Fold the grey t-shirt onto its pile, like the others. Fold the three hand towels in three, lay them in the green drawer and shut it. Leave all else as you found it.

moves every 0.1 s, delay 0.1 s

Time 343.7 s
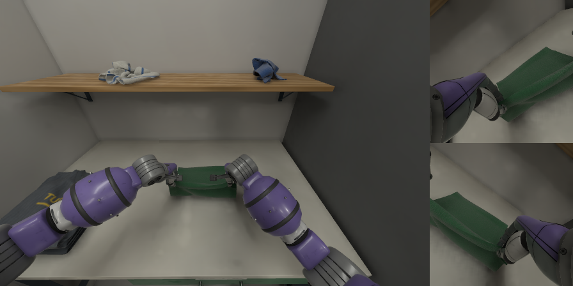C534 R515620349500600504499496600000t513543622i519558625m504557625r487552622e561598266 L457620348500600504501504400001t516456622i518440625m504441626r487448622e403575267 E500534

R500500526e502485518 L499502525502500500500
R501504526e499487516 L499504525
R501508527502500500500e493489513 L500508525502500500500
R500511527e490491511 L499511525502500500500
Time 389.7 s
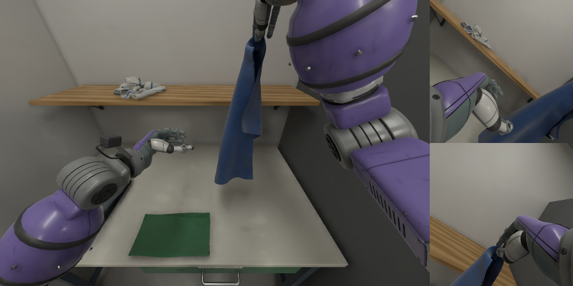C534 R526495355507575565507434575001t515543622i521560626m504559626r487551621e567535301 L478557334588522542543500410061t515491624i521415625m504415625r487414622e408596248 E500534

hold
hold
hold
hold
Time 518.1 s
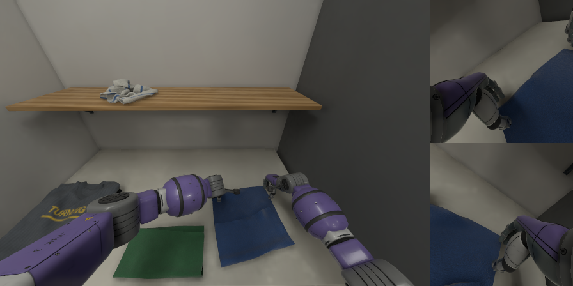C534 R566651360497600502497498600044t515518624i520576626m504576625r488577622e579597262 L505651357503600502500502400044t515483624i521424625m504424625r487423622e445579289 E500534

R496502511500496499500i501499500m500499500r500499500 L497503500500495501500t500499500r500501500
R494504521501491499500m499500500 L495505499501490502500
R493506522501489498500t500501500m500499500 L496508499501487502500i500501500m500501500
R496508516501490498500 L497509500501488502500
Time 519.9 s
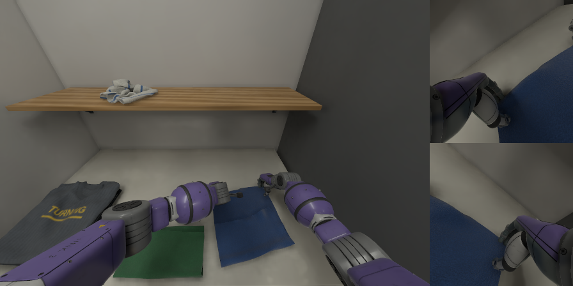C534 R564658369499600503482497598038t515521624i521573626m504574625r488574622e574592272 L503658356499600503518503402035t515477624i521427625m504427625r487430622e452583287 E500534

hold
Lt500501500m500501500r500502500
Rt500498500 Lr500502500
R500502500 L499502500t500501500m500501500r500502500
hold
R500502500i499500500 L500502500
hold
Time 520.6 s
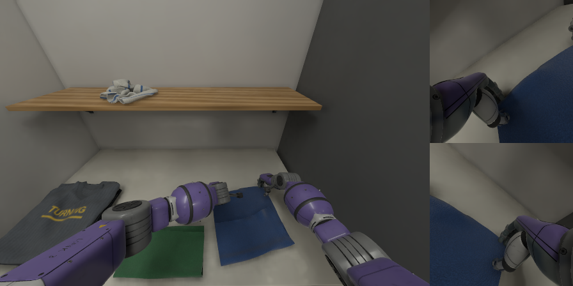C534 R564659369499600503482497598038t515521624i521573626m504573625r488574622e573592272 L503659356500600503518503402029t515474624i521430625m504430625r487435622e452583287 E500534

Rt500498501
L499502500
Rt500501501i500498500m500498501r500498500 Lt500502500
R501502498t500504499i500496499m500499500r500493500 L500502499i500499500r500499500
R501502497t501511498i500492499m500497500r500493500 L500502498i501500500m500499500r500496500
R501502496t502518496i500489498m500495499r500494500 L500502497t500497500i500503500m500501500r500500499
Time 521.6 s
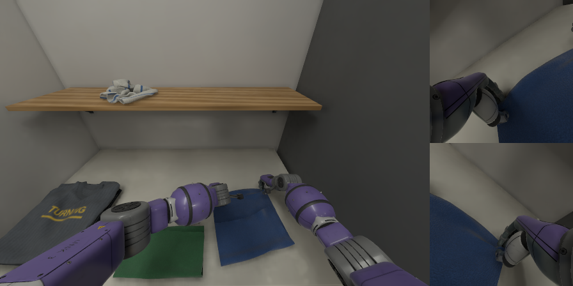C534 R564659367499600503482497598007t517541620i520560623m504566623r488566622e574593270 L504659355500600503518503402021t515468623i521434625m504432625r487434622e451584286 E500534

R501500498t500505499i500495499m500497500r500496500 L500501497t501486495i500510498m500505499r500503500
R501501497r500497500 L500501497m500505499r500503500
R501501497t500506498i500494499m500497500r500497500 L500501497t501488495i499510497m500505499r500503500
R501501498t500506498i500493499m500497500 Lt501488496m500505499r500503500
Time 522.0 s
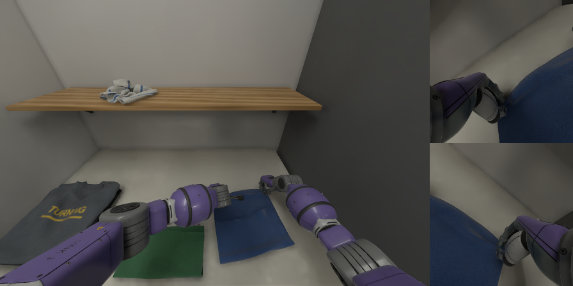C534 R564659366499600503482497598004t517542621i521559623m504562623r488561622e575594269 L504659353500600503518503402005t517458620i521439624m504437623r487437622e451584286 E500534

R501501498t500509497i500491498m500497500r500498500 L500502498t501487495i500511496m500505499r500503500
R500501498t501511496i500490497m500496499r500498500 L500502498t501486495i500512497m500506499
R500501498t501514494i499488496m500496499r500498500 L500502498t501484493i500514495m500507498r500502500
Rt501515494i499487496m500496499r500498500 L501502498t501483492i499515495m500508498r500502500
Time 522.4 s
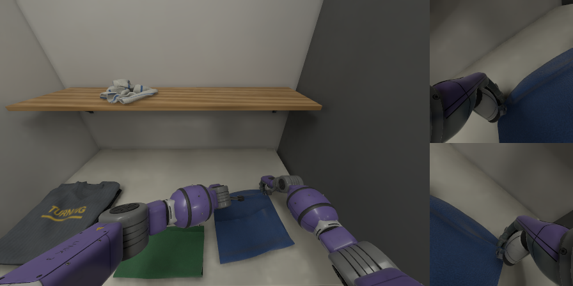C534 R565659365499600503482497598002t517542621i521559624m504559623r488559622e576594268 L504659353499600503518503402003t517457621i521439624m504438624r487441622e450585286 E500534

R501502498r500498500 L501502498r500503500
Rt501514494m500497499r500498500 L500502498t501484493i499514495
R501502499t501513495i499488496r500498500 Lt501485494
Rt501511496i499489496 Lt501486495i500513496r500501500
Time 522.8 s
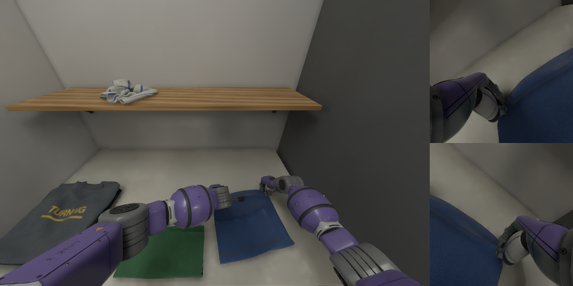C534 R565659365499600503482497598001t516542621i521559625m504558623r488556622e576595268 L504659352500600503518503402002t517457621i521440625m504440624r487443622e450585286 E500534

Rt501513495i499488496m500497499r500499500 Lt501485494i500514496
Rt501515494i500486495m500496499r500499500 Lt501484493i499515495m501507498r500501500
Rt502518492i500484494m500495499 Lt501481491i499517494m501507498r500502500
Rt502521490i499482493m500494498r500499500 L500503499t501479490i499518493m501508497
R500502499 Lt501478489
Rt502522490m500494498r500499500 Lm500508497
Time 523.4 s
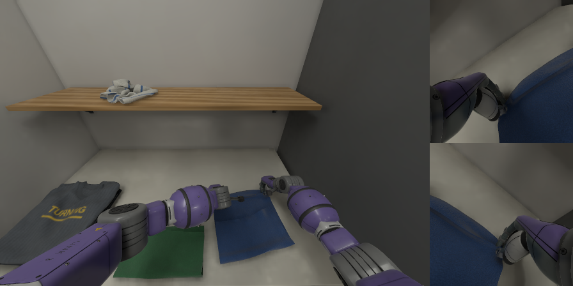C534 R565659365499600503482497598000t516542622i521559625m504556624r488554622e576595268 L504659352500600503518503402001t518457622i522441625m504442625r487446622e450585286 E500534

Ri499481493 Li498518493r500501500
Rr500499500
Rt503523489i500480492m501493497r500499500 Lt501477489
Ri501479492r500498500 Li500519493m501508497
Lr500501500
Li499519492m501509496
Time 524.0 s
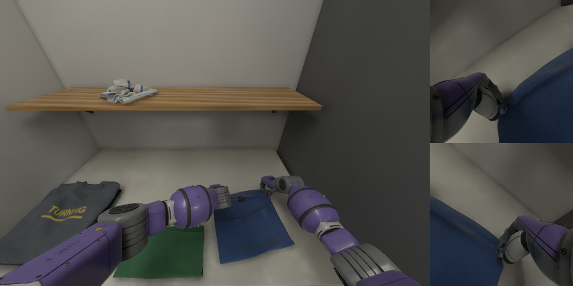C534 R565659364499600503482497598000t516543622i520559626m504555624r488552622e576595268 L504659352500600503518503402000t517457622i521441626m504442625r488447622e450585286 E500534

Lt501476488i497519492
Rt502523489m500492497 Lr500501500
hold
hold
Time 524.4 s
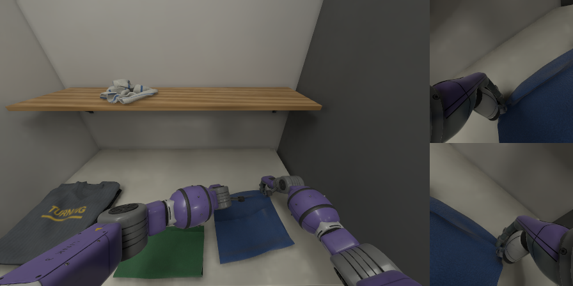C534 R565659364499600503482497598000t516543622i524558626m504555625r488551622e576595268 L504658352500600503518503402000t517457622i519441626m504443624r487448622e450585286 E500534

R500497499500499500500t502524488r500499500 L500498498
R500491497501499500500 L500492497501500500500
R501487496 L500488496e492495503
R501484495502500500500 L501485495501500501500e492494504
R502485493 L501485493501500501500i501520492e492495502
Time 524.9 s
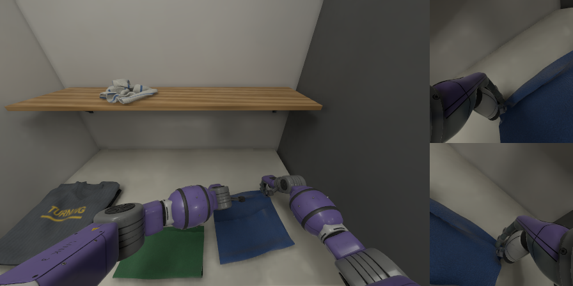C534 R565656363499600504482496598000t516544622i524558626m504555625r488550622e578595265 L504656351500600504518504402000t516456622i519441626m504448623r488448622e448584286 E500534

R501486490501500501500 L502486490502500500500m500503499e492498500
R502483489502500501500 L502483489502500500500e491498500
R502485487502500500500 L502485487501500501500e492499500
R502492490501500500500 L502491490t503478489r500501500e495500500
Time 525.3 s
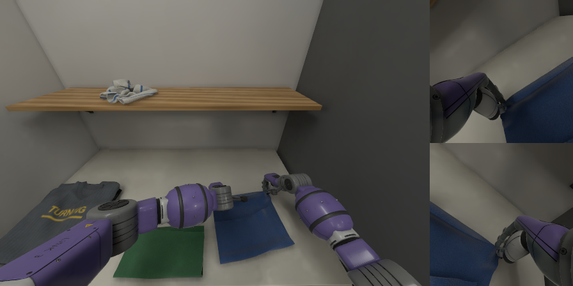C534 R565649360499600507482493598000t516544622i524558626m504555625r488550622e582596260 L505649348499600507518507402000t516455622i519441626m504450622r487448622e444583287 E500534

L501496496501500500500e498499500
hold
Lt503478489i501522492m500502500
Li501522491
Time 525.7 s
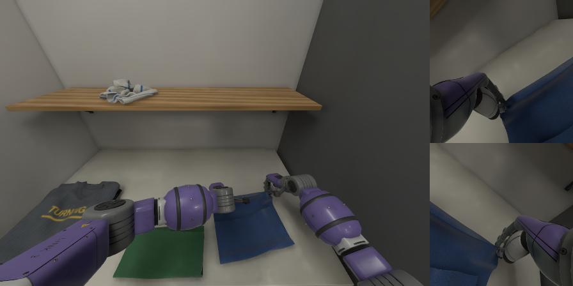C534 R566646358499600508482492598000t516544622i524558626m504555625r488550622e584597257 L505646345499600508518508402000t516454622i519440626m504451622r487449622e443582287 E500534

Lt502478489r500501500
Li496516493m500503499
L500501499i494513494
Lt503487493i495510495r500501500
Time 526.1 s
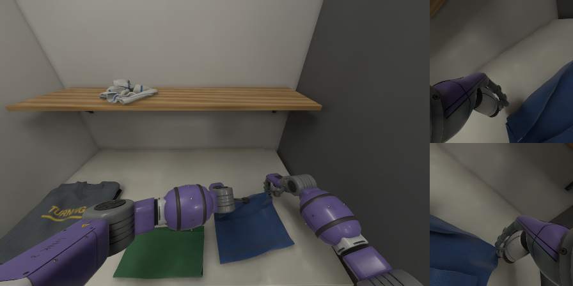C534 R566647358499600508482492598000t516544622i524558626m504555625r488550622e584597257 L505647345499600508518508402000t516445618i525451623m504450623r487450622e443582287 E500534

R500501499 Li496511495m501505498r500499500
Li499512494
hold
Lt503492496i498510496m501505498
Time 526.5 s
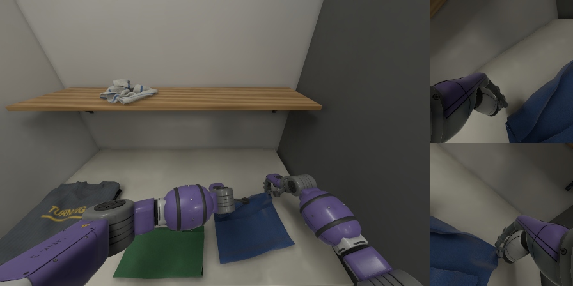C534 R566647357499600508482492598000t516544622i524558626m504555625r488550622e584597257 L505647345499600508518508402000t514443618i522451623m504449624r488449622e443583287 E500534

L501501502501500500500t502495496i499508497m500503498r500499500
L503501507504500501500t500506500i500501500m500499500r500496500
L505501510506500501500t499518504i500493503m500493502r500492500
L505501510506500501500t498526505i501487503m499488502r500493499
L504502509506500501500t498522505i501489503m499490502r500493500
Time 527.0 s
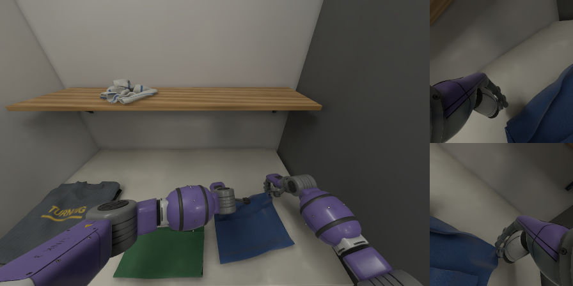C534 R566647357499600508482492598000t516544622i524558626m504555625r488550622e584597257 L506647348498599513518513402000t515446617i523451624m504449623r488446622e445583287 E500534

L503503508507500502500t498527505i502485503m499488502r500491500
L503504507507500501500t499510502i500494501m500496501r500495501
L503504506507500501500t500509501i500492500m501492501r500492500
L502504504507500501500t501503501i498497499m501496500r500497500
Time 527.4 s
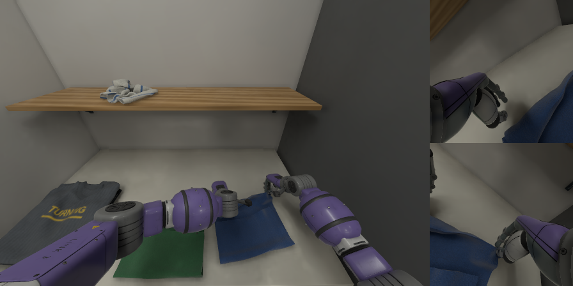C534 R566647357499600508482492598000t516544622i524558626m504555625r488550622e584597257 L508648351496598521517522404019t512471622i525436628m503437625r487436621e448584286 E500534

L501504502507500502500t501508501i498491499m501491500r500492500
L501504501505500501500t501503501i498497499m500497500r500497500
L500505501t501507501i499493499m500493500r500493500
L500506500501500500500t501503501i499497500m500497500r500497500
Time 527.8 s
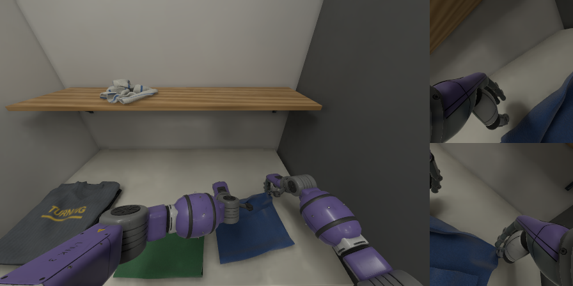C534 R566647357499600508482492598000t516544622i524558626m504555625r488550622e584597257 L508649353494595530517530406032t513477623i522429627m504430626r487429622e450585285 E500534

L500507500t501507501i499493499m500493500r500492500
L500508500t501503501i499497500m500497500r500497500
L500508500t501505500i500495499m500495499r500495500
L500509499m500497500
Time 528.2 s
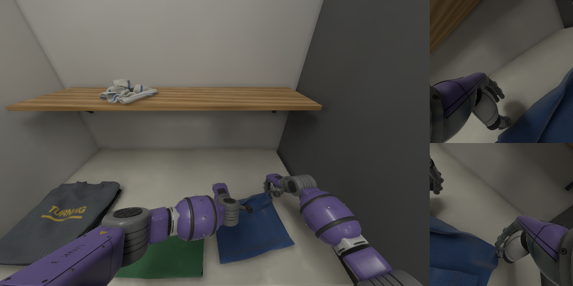C534 R566647357499600508482492598000t516544622i524558626m504555625r488550622e584597257 L508652353494595531517531407044t514483624i521424626m504424626r487423622e451587284 E500534

L500510500
L500509500t500501500i500499500m500499500
hold
hold
